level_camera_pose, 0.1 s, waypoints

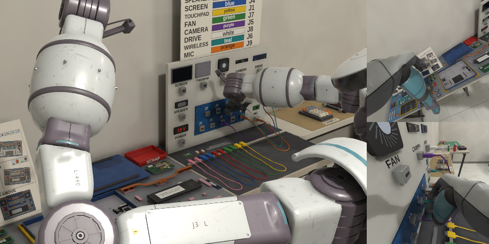R 210 763 2002, -33 82 48, 82 0 57, 0, tips 22 46 132, 27 72 135, 9 55 78. L -240 404 1096, 0 100 0, 63 0 -78, 119, tips 21 14 152, 30 -130 154, 6 -130 154. Base. Camera 887, 1 38 93, 100 -1 0
R553691750467582548582500557000t500500500i500500500m500500500 L440601524500600500563500422119t500500500i500500500m500500500 B500500500

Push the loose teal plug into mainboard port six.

R552691751467582547582500557000t504511495i502489494m500499501
